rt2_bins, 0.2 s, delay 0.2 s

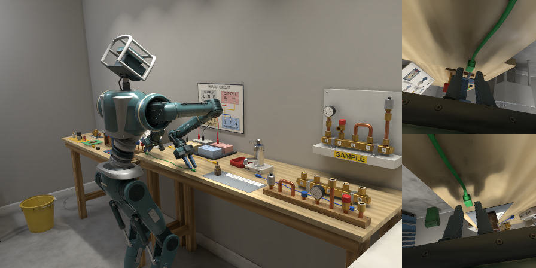R 277 -200 28, 0 -68 -74, 100 -2 1, 22. L 294 278 30, 2 71 -70, -100 4 0, 22. Base. Camera -826 -1535 594, 64 73 -22, 74 -67 -4

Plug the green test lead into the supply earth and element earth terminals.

0 128 128 127 128 128 128 204 128 128 127 128 128 128 204 128 128 128
